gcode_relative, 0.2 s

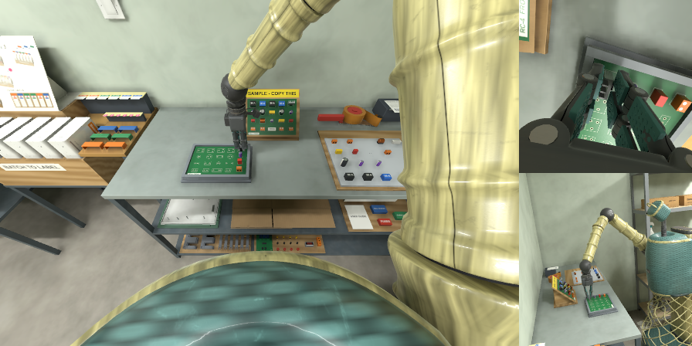R 719 29 62, 0 -1 -100, -100 7 0, 16. Base. Camera 128 -6 554, 65 -5 -76, -7 -100 0

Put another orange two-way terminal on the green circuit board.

G91 G1 X-0.6 Y1.0 Z2.4
